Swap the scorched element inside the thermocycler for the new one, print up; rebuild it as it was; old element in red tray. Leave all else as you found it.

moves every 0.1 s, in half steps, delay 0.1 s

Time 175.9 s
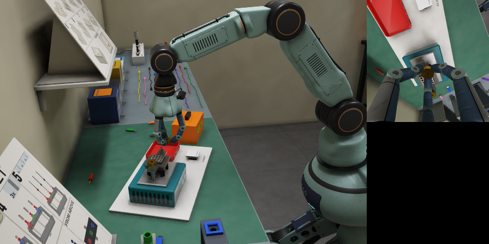C524 R485624492500600500540500408021t500482646i516508646m484509646e568538506

R557526502500590500500t500520489i476486484m522487486
R555536502500590500500
R553542499498590500500
R551542499498590500500
R549542500500588500500
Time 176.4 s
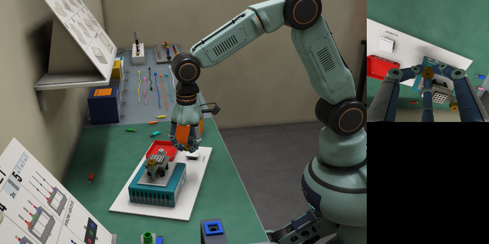C524 R500632492500600500456500410020t500482646i515509646m483509646e578532507

R549544500500590500500
R549546500498592500500
R547546500498588500500t500519490i477485485m523488486
R545548502500584500500
R541550501500576500500
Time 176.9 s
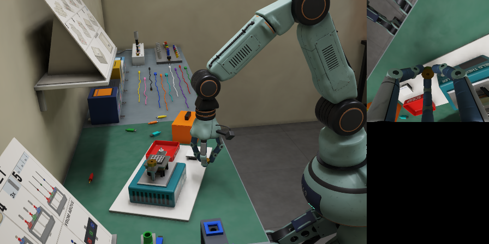C524 R514645492500600500403500474020t500482646i515509646m484509646e582530507

R537550500498558500500
R531550501498538500500
R518548500500520500500t500516491i480486487m520490488
R506542499500506500500t500510495i487491493m513494494
R500526500t500504498i495497498m504498498
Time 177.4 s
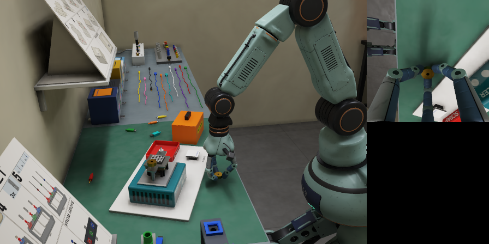C524 R523659493500600500402500522020t500482646i516509646m484509646e580531507

Rt500499500i500501500m499500500
R500502500t500498500i502502500m497501500
Rt500496500i504503500m496502500
Rt500493500i507504500m494504500
Rt500492501i508505501m494504501
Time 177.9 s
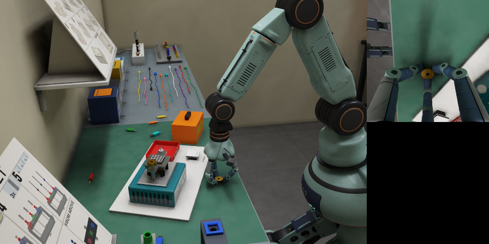C524 R523662493500600500402500522025t500480646i517510646m481510646e578532506

Rt500492501i508505501m494504501
R500498500t500493501i507504501m495504501
R500480500t500495501
R496456499500502500500t500496501
R483438492500518500500t500499500i500501500m499500500
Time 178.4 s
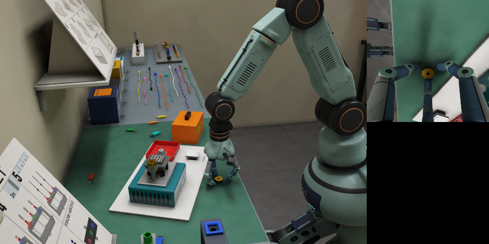C524 R523660493500600500402500522044t500470646i526515646m474515646e579532506

R468432485500536500500t500501500i499500500m500499500
R455434480500558500500i499499500
R448438476500576500500i499499500
R442444473500582500500
R437446472498584500500
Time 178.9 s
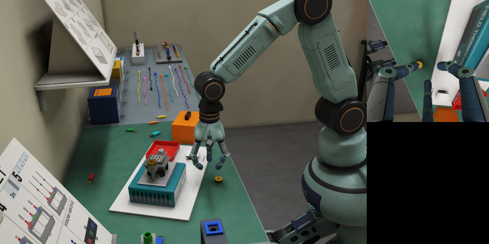C524 R514643488500600500420500560044t500470647i526515646m474515646e583530507

R435450471498584500500
R435450469500584500500
R433454469500586502500
R431458469500586502500
R431464469500584500500
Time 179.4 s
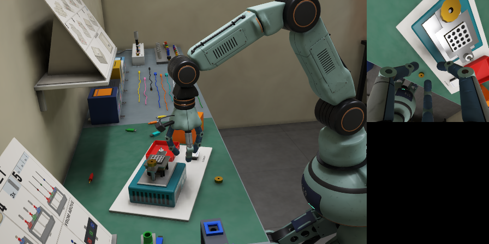C524 R496629480500600500488500599044t500470647i526515646m474515646e574535503

R430468466500584500500
R433478469500578502500
R438486472500570502500
R453496480500554502500
R470504487500536502500
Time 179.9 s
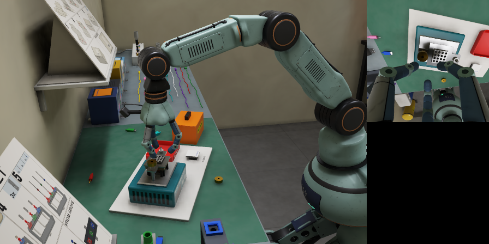C524 R478621471500600500559499581044t500470647i526515646m474515646e559546498

R485504493500518500500
R493504496
hold
R500500500500500502500
hold
